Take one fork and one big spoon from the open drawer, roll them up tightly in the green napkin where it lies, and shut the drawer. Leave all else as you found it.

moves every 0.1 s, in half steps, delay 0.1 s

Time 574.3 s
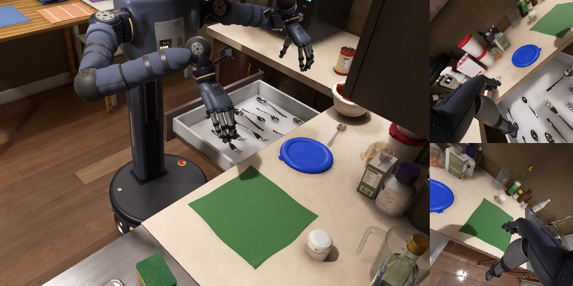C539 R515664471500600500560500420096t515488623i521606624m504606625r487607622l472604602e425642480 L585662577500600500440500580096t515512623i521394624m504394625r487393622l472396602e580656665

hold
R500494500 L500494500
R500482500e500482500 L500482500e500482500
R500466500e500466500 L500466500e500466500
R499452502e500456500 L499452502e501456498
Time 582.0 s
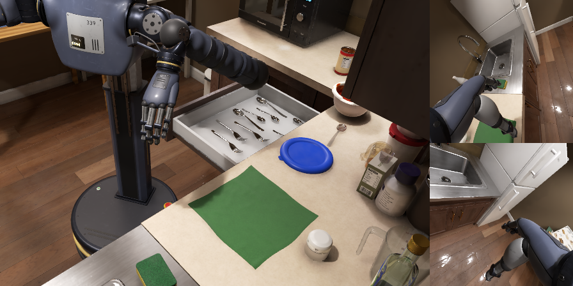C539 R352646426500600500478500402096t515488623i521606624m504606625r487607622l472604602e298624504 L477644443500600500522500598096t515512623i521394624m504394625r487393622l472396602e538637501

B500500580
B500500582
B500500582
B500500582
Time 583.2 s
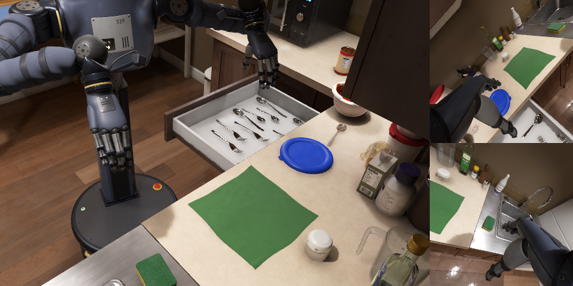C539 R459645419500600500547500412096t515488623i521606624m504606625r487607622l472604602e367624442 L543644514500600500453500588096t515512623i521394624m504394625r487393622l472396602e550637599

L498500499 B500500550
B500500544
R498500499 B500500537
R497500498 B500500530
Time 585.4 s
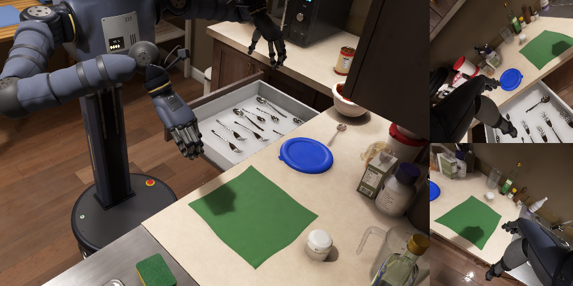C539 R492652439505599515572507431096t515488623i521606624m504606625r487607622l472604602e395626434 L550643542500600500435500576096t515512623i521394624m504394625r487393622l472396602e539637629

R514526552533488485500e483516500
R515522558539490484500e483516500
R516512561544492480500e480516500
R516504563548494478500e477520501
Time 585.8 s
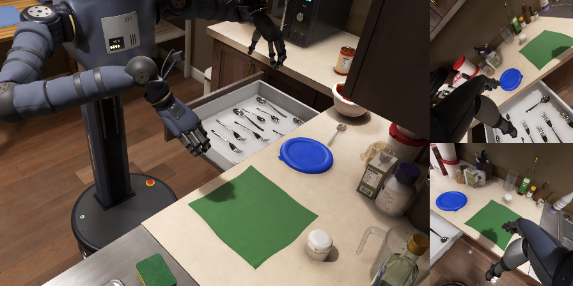C539 R495657452512590541580515442096t515488623i521606624m504606625r487607622l472604602e391629434 L550643542500600500435500576096t515512623i521394624m504394625r487393622l472396602e539637629

R516494563554500477500e479522502
R517482559559506476500e479520502
R520468551565510475500e480520503
R521456542570516474500e485520504
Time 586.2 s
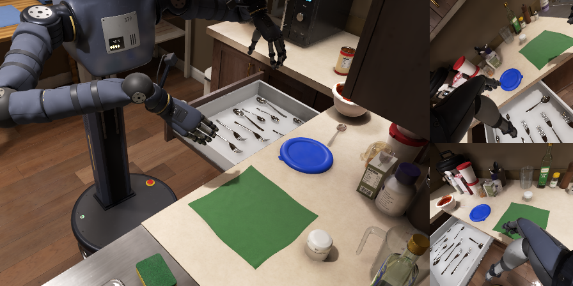C539 R500655467526564573584523450096t515488623i521606624m504606625r487607622l472604602e387633435 L550643542500600500435500576096t515512623i521394624m504394625r487393622l472396602e539637629

R523444529576522476500e485520504
R524436515581528480500e486522505
R524430495589532483500e489518505
R520432475595534485500e491522506
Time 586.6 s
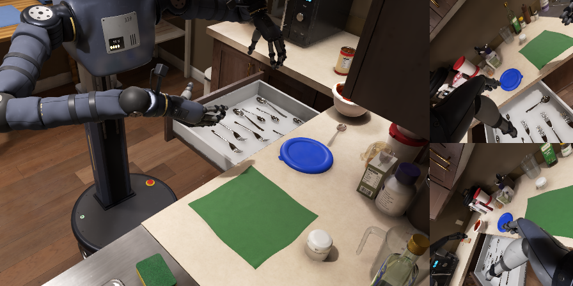C539 R506641475547510588581536453096t515488623i521606624m504606625r487607622l472604602e384638435 L550643542500600500435500576096t515512623i521394624m504394625r487393622l472396602e539637629

R518440454601536489500e491524506
R513450433608538494500
R508470414616540497500
R498494397626540500500e494518505
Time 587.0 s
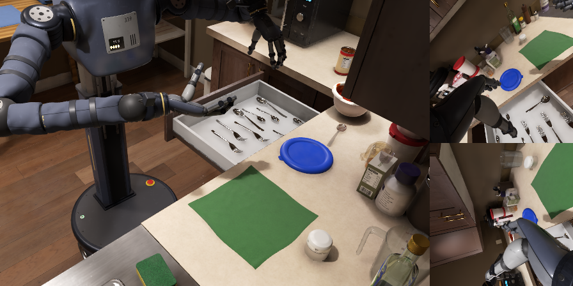C539 R511625464566447553574560470096t515488623i521606624m504606625r487607622l472604602e382642436 L550643542500600500435500576096t515512623i521394624m504394625r487393622l472396602e539637629

R487524392632540501500e494514505
R477544395630540500500e492512504
R469558409624536496500e492508504
R465564425615534491500e493504503
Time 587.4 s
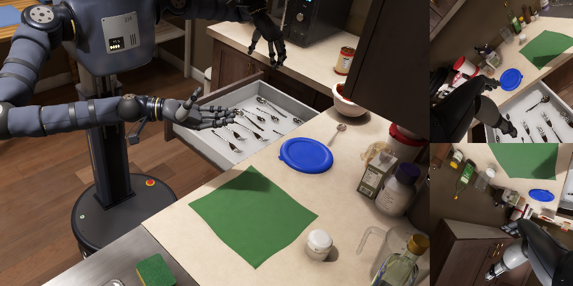C539 R508628437570436467571569515096t515488623i521606624m504606625r487607622l472604602e380645438 L550643542500600500435500576096t515512623i521394624m504394625r487393622l472396602e539637629

R462564440607534488500e492502501
R461564455601534486500e492502501
R460562466596534483500e492500501
R460560476592536482500e493500500
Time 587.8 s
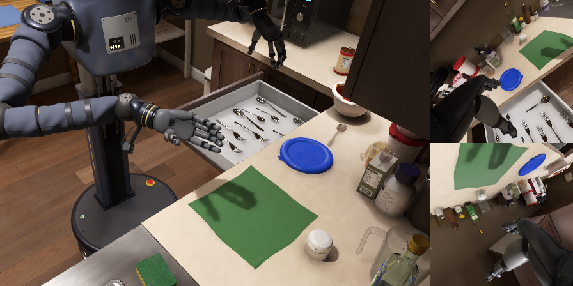C539 R499645421550483415583537542096t515488623i521606624m504606625r487607622l472604602e378646438 L550643542500600500435500576096t515512623i521394624m504394625r487393622l472396602e539636629

R462556485587538481500e491498499
R462552495580538481500e493498500
R463548500574540482500e490500500
R462546505572540483500e492500501
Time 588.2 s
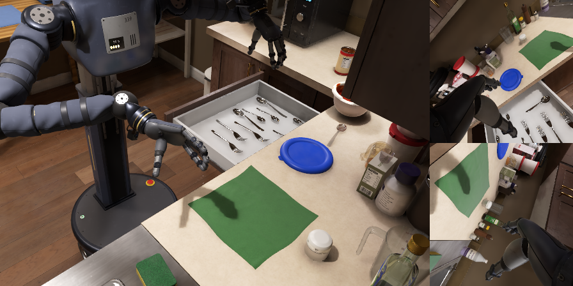C539 R490660417526538411596499527096t515488623i521606624m504606625r487607622l472604602e376646438 L550643542500600500435500576096t515512623i521394624m504394625r487393622l472396602e539637629

R463540510566542483500e493496500
R465536514562542486500e494498501
R468532517557540486500e494498501
R470530518550540489500e496498499
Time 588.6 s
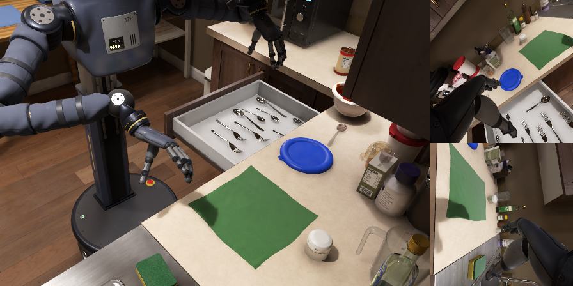C539 R481671420509577437598481490096t515488623i521606624m504606625r487607622l472604602e374645438 L550643542500600500435500576096t515512623i521394624m504394625r487393622l472396602e539636629

R473524517546538491500e496498499
R476520517542536493500e496498499
R477518518536534494500e496498499
R478514516532532493500e497498500
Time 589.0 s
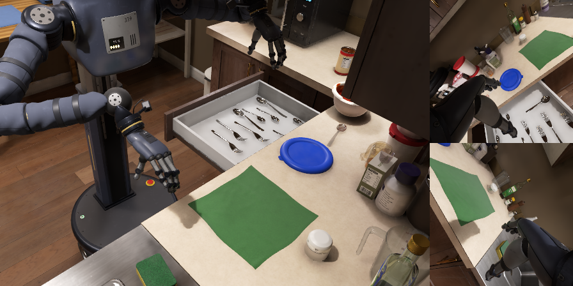C539 R474677425501594467588484456096t515488623i521606624m504606625r487607622l472604602e373645438 L550643542500600500435500576096t515512623i521394624m504394625r487393622l472396602e539637629

R479510515528528495500e497498500
R482510514524526498500e497500500
R486508512521522498500
R489506509518518498500
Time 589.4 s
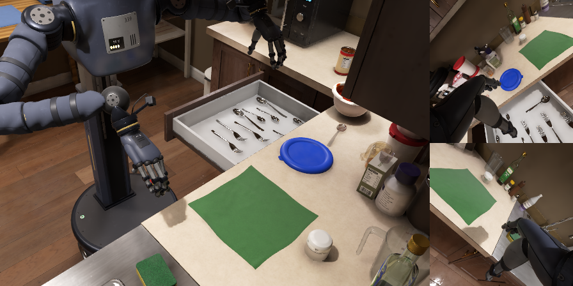C539 R470680430500599488575492434096t515488623i521606624m504606625r487607622l472604602e372645438 L550643542500600500435500576096t515512623i521394624m504394625r487393622l472396602e539637629

R491504506513514499500
R494504505507510500500e498496499
R495502504504508501500
R496500502503504500500
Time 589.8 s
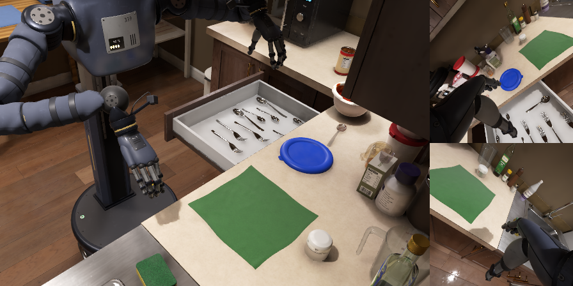C539 R468681432500600499567499426096t515488623i521606624m504606625r487607622l472604602e371645439 L550643542500600500435500576096t515512623i521394624m504394625r487393622l472396602e539636629

hold
R500500500
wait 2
Lm500501500
Li498500500m500515500r500508501l500501501
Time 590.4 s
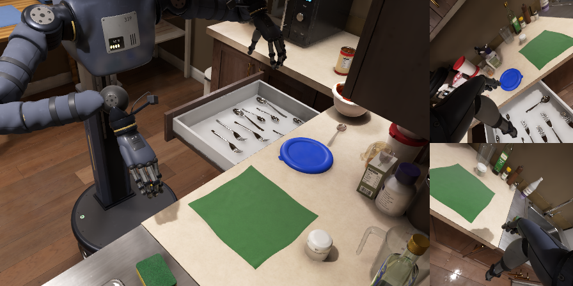C539 R467681432500600500566500425096t515488623i521606624m504606625r487607622l472604602e371645439 L550643542500600500435500576096t515512623i521394624m504394625r487393622l472396602e539636629

Li496500500m500547485r500538496l502520507
Li495500500m501555465r502563471l505552498
Lm502541453r502553450l507562471
Li498500500m502517465r502526452l505540452
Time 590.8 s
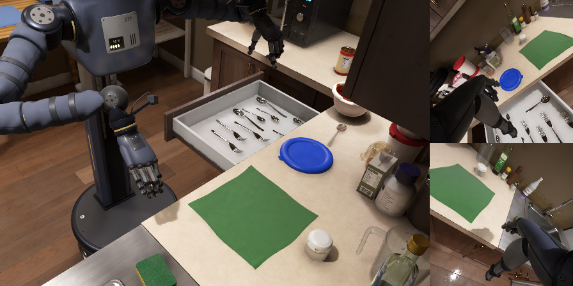C539 R467681432500600500566500425096t515488623i521606624m504606625r487607622l472604602e371645439 L550643542500600500435500576076t515512623i517395624m505447600r488448605l475435607e539636629

Lr501504474l502513464
Lm501501495l500500483
Lr500500497
Rt500508501i500492501m500492500r500492500l500494503 L499506502500504500500t500492501i500508501m500500499r500500498l500499497
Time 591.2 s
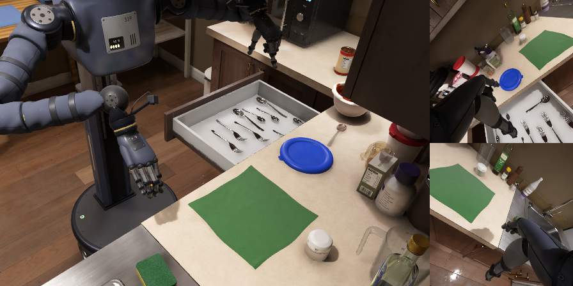C539 R467681432500600500566500425096t515488623i521606624m504606625r487607622l472604602e371645439 L550643542500600500435500576072t515512623i515395624m506456575r490460567l478462561e539636629

Rt500512501i500488501m500488500r500488500l500491505 L495516504500512500500t500488501i500511501
Rt500512501i500487501m500488500r500488500 L492528504500522500500t500487501i500512501
Rt500512500i500489500m500488500r500488500l501494503 L491538506500530500500t500489497i500513491
Rt500512500i500489500m500488500r500488500l501491503 L490544507500534500500t500489491i500514486l501500500
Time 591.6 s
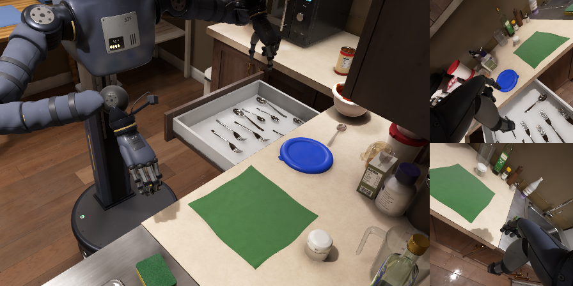C539 R467681432500600500566500425077t515500624i521592626m504594625r488594622l472596607e371645439 L549648542500600500445500583052t515499624i515408625m506456574r490460566l478461560e537640631

Rt500512500i500490500m500488500r500488500l501490502 L489546509500534500500t501487483i501512484
Rt500512500i500489500m500488500r500488500l500489501 L489546509500534500500i501510490
Rt500511500i500488500m500488500r500488500l500488500 L489546509500536500500t500489491i501510496
Rt500509500i500495500m500495500r500495500l500490500 L489546509500536500500t500490497i501510499
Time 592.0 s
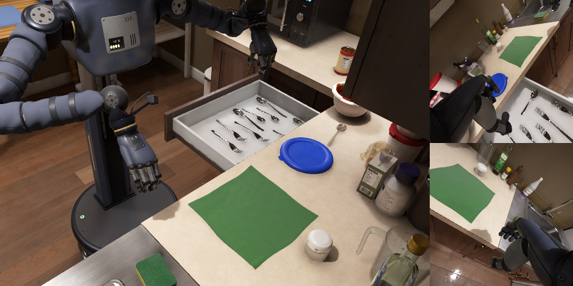C539 R467681432500600500566500425048t515515624i521578626m504578625r488578622l473583609e371645439 L547658544500600500469500595029t517485608i516425608m506456574r490460566l479461560e530653632

Rt500502500i500495500m500495500r500495500l500495500 L489546509500536500500t501490499i501505500
Rt500502500r500498500l500497500 L489546509500536500500i500502500
Rt500505499i500494499m500497499 L490546507500536500500t500499498i501504498m500500499r500500499l500500499
Rt500502500i500499500m500499500 L490546507500536500500t499504500i500502500m499500500r500499500
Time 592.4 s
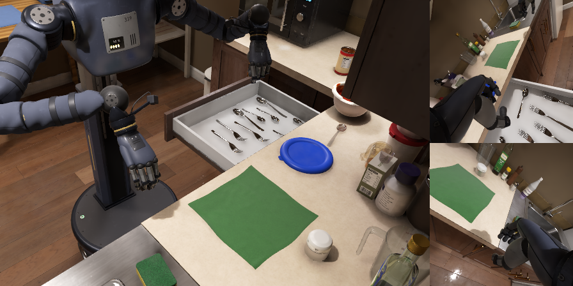C539 R467681432500600500566500425036t515521624i521571626m504572625r488572622l473575609e371645439 L544669546500600500496500600014t517474607i517432608m506456574r490460566l479461560e524661634

L489546509500534500500t500499500m500500501r500500501
L489546509500534500500m500500501r500500501
Ri500501500 L489546509500536500500t501496500
L490546507500536500500t500494498i501508497m500500498r500500498l500500499
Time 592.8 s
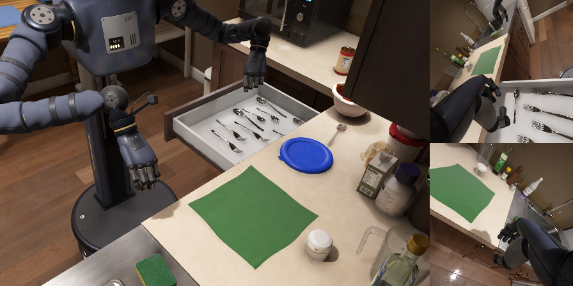C539 R467681432500600500566500425033t515522624i521571626m504571625r488572622l473574609e371645439 L542679548500600500523500597013t517473606i517434608m506457574r490460566l479461559e520664635

L488546506501536498500t500499500i500501500m500500499r500500499l500500501
L487548508501536498500t501496499i501504499m500500499r500500499l501500500
L487552511500534500500t500502501i499496502m500500501r500500501l500500501
L485558514500534500500
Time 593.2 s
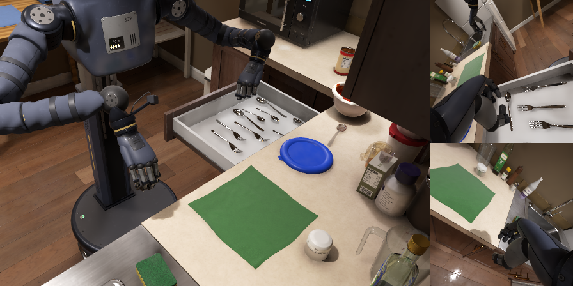C539 R467681432500600500566500425034t515522625i521571626m504571625r488572622l473574609e371645439 L539690550500600500549500587007t518470606i518438607m506457573r490460565l479461559e519666635

L482564514500536500500
L479572515500534500500i500499500
L476582517500532500500
L473590520500526500500
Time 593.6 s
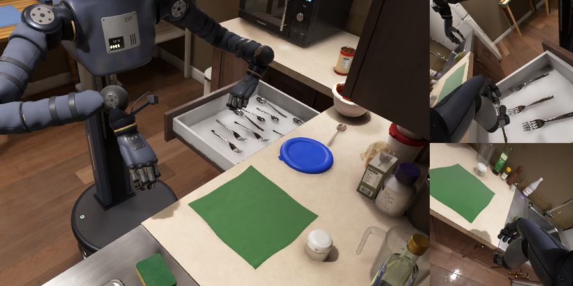C539 R467681432500600500566500425034t515522625i521571626m504571625r488572622l473574609e371645439 L535705553500600500570500571011t517472606i517434608m506457574r490460566l478461560e517668635

L472594522500518500500e467526505
L469592522
L469586522500502500500
L474574519
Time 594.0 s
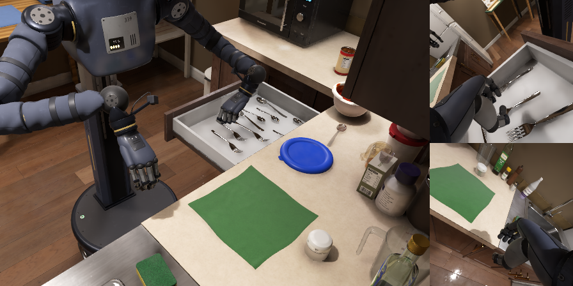C539 R467681432500600500566500425034t515522625i521571626m504571625r488572622l473574609e371645438 L528726558500600500578500563011t517472606i518434608m506457574r490460566l478461560e510673636

L481556513
L489534509501500498500
L495514504
hold
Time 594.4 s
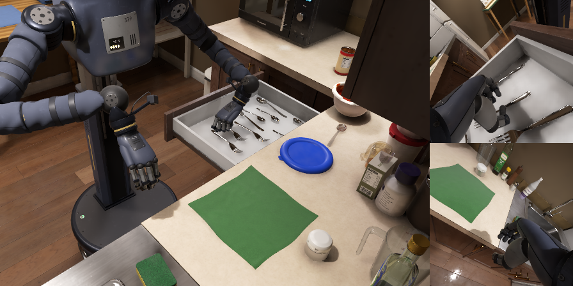C539 R467681432500600500566500425034t515522625i521571626m504571625r488572622l473574609e371645438 L525737561500600500578500562011t517472606i518434608m506457574r490460566l478461560e504675637

hold
L500514500500502500500
L499528502500504500500
L499538502
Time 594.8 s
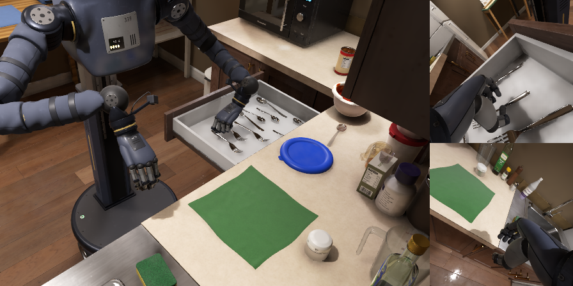C539 R467681432500600500566500425034t515522625i521571626m504571625r488572622l473574609e371645438 L525740561500600500579500561011t517472606i518434608m506457574r490460566l478461560e504676636

L500542500500502500500
L498536499
L500524500
L499512502
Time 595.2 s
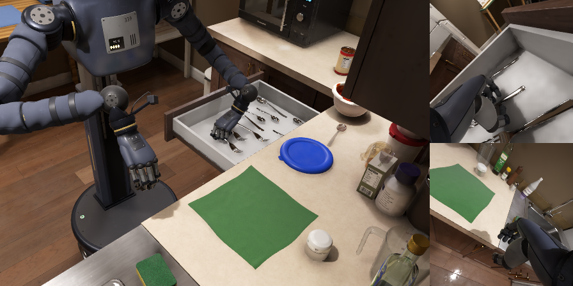C539 R467681432500600500566500425034t515522625i521571626m504571625r488572622l473574609e371645438 L525747561500600500580500561011t517472606i518434608m506457574r490460566l478461560e503679634

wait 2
L500500500
hold
L500502500
L500504500
L500506500
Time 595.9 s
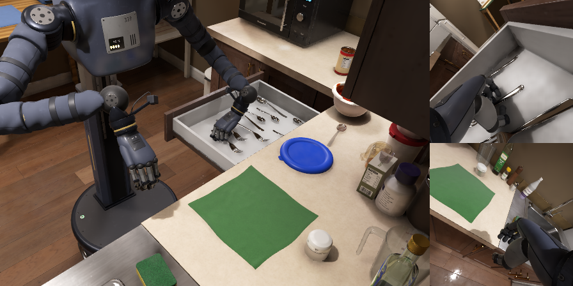C539 R467681432500600500566500425034t515522625i521571626m504571625r488572622l473574609e371645438 L525748561500600500580500561011t517472606i518434607m506457574r490460566l478461560e503679634

L500508500
L500500500
hold
hold
hold
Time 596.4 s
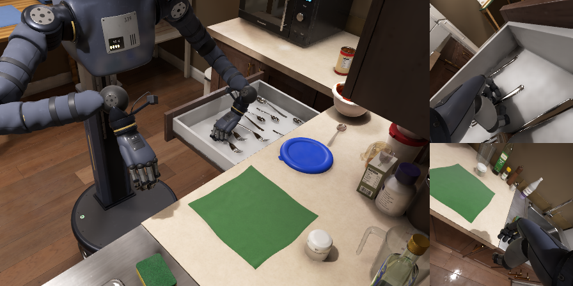C539 R467681432500600500566500425034t515522625i521571626m504571625r488572622l473574609e371645438 L525748561500600500580500560011t517472606i518435607m506457574r490460566l478461560e503679634

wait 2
Lt500495500i500504501
hold
Li500505500
L500502503t500498500i500505500
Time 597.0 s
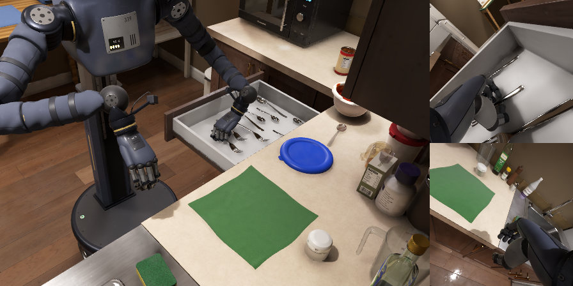C539 R467681432500600500566500425034t515522625i521571626m504571625r488572622l473574609e371645438 L524748561500600500580500561006t517468606i518438608m506457574r490460566l478461560e503679634

Li500505500
Lt500498500i500505500
Lt500497500i500505500
Lt500497500i500505500
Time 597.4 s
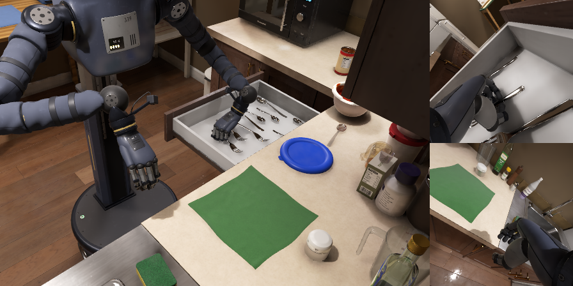C539 R467681432500600500566500425034t515522625i521571626m504571625r488572622l473574609e371645438 L524748561500600500580500561001t517466607i518443608m506457574r490460566l478461560e503679634

Lt500501499i500501499
L502502501t501498498i501503498m500500499r500500499l501500499
Lt501494496i501505496m500500497r500500497l501500497
Lt501493497i501506497
Lt501493497i501507497m500500497r500500497l501500497
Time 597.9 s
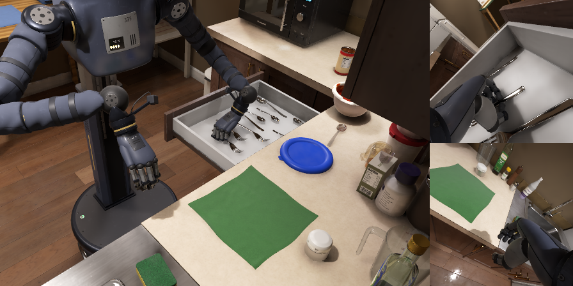C539 R467681432500600500566500425034t515522625i521571626m504571625r488572622l473574609e371645438 L525748561500600500580500561000t518465606i519445607m506457573r490460565l479461559e503679634

Lm500500497r500500497l501500498
Lm500500497l501500498
Lt501493497m500500497r500500497l500500498
Lm500500497l500500498
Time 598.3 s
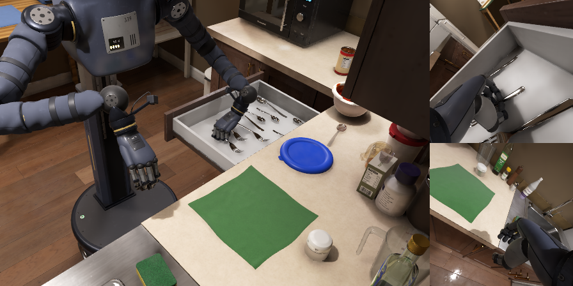C539 R467681432500600500566500425034t515522625i521571626m504571625r488572622l473574609e371645438 L525748561500600500580500561000t518464605i519446607m506456569r490460561l479461555e503679634

L500492500
L500470500500498500500m500500497r500499497l500499498
L500446500500494500500t500495498i501505498r500499498
L500420500500492500500t500497499i500503499m500499499r500499499l500499499
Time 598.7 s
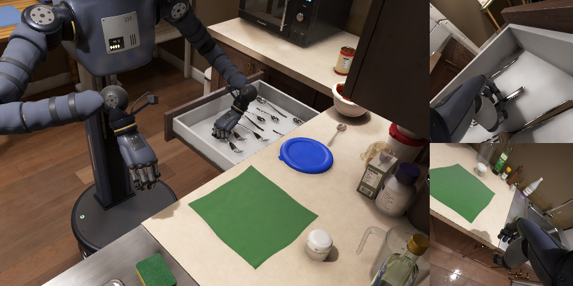C539 R467681432500600500566500425034t515522625i521571626m504571625r488572622l473574609e371645438 L525745561500600500579500561000t518464605i519446607m507456566r490460559l479460553e503678635

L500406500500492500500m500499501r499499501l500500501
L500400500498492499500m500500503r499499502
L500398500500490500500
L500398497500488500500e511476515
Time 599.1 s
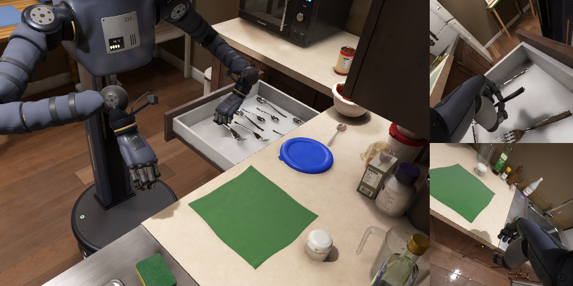C539 R467681432500600500566500425034t515522625i521571626m504571625r488572622l473574609e371645438 L525726561501600500575499566000t517464606i519446608m507456565r490459559l478460553e505671641

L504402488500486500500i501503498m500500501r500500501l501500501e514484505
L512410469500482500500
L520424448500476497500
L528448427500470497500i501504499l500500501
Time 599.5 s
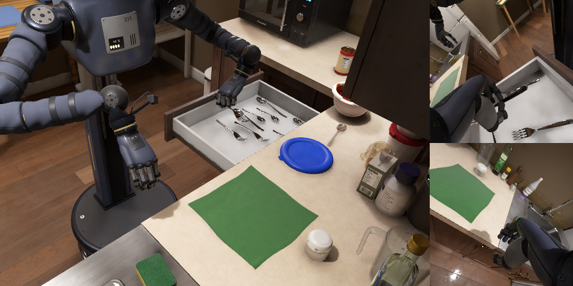C539 R467681432500600500566500425034t515522625i521571626m504571625r488572622l473574609e371645438 L526704558502600500567499574000t517463606i519446607m507456567r490459560l479460554e510667642

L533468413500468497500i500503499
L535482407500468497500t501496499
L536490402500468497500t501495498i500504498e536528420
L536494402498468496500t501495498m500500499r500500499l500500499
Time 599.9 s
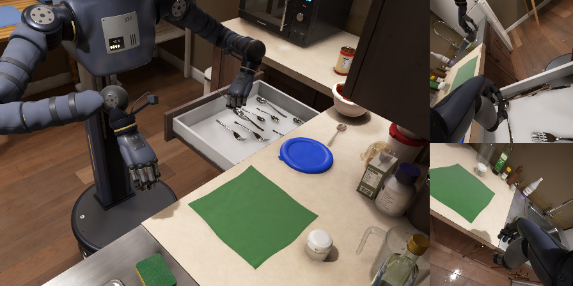C539 R467681432500600500566500425034t515522625i521571626m504571625r488572622l473574609e371645438 L533696540504600501548497588000t517463606i519448607m507456567r490459560l478460555e521668630

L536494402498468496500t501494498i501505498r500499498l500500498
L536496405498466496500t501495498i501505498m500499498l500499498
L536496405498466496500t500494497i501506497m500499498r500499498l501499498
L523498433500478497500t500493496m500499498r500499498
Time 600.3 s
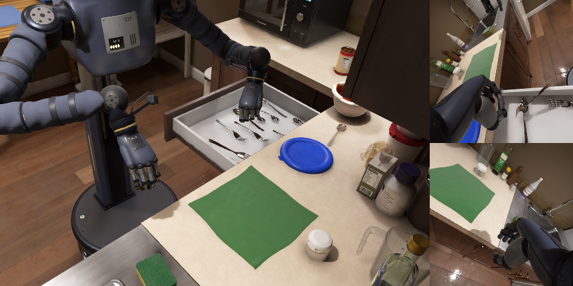C539 R467681432500600500566500425034t515522625i521571626m504571625r488572622l473574609e371645439 L541694518506600502525497597000t518460606i520450607m507456566r490458559l478459553e527673611

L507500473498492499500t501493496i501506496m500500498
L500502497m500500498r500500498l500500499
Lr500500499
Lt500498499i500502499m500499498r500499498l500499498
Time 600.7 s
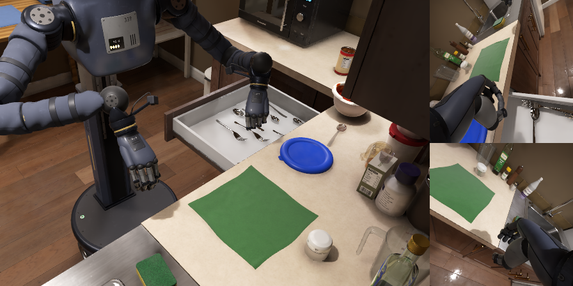C539 R467682432500600500566500425034t515522625i521571626m504571625r488572622l473574609e371645439 L544694510506600502515497599000t518460606i520450607m507455564r490457557l479459552e528675602

Lt500499500i500501500m500500501r500499500l501500500
Lt500500499i500500501r500500501l500500501
Lt500503503i499495506m500502505r500501502l501501501
Lt500515514i497478517m499503522r500506514l502503506
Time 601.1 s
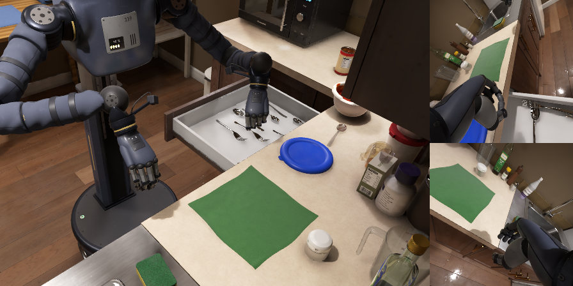C539 R467681432500600500566500425034t515522625i521571626m504571625r488572622l473574609e371645439 L544694510506600502515497599000t518461606i520449608m507455564r490457556l478458551e528675602

Lt498535519i499457518m498482549r499497543l503506525
Lt497544513i502455509m497449555r497460562l499487549
Lt498535503i501468498m498439536r497434548l493449549
Li503486497r498441520l491438527
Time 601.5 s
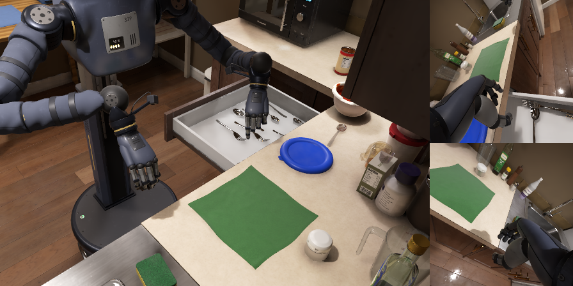C539 R467681432500600500566500425034t515522625i521571626m504571625r488572622l473574609e371645439 L544694510506600502515497599055t516494625i518408627m504440614r489454602l481465579e528675602

L500498500t500507498m500482500l494453501
Lm500493500r500489498l499482495
Lt500493501i500507501m500504500r500501499l500507502
L499504504496502502500t500483501i500512501m500512500r500511499l500511503
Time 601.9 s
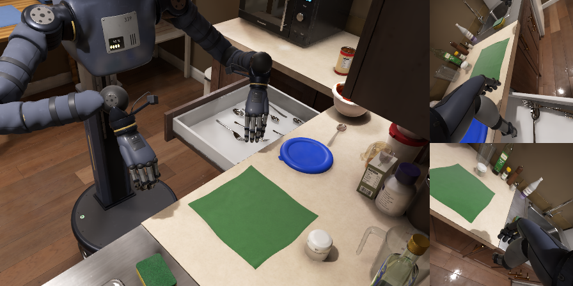C539 R467681432500600500566500425034t515522625i521571626m504571625r488572622l473574609e371645439 L544694510506600502515497599096t515512623i521394624m504396625r487395622l472403606e528675602

L499508509492506504500t500484501i500514501l500507503
L495514514490510507500t500487500i500512500m500512500r500512500l500509501
L496518516487514508500t500487500i500512500m500512500r500513500l500512500
L496520519483516510500t500486500i500511500m500512500r500513500
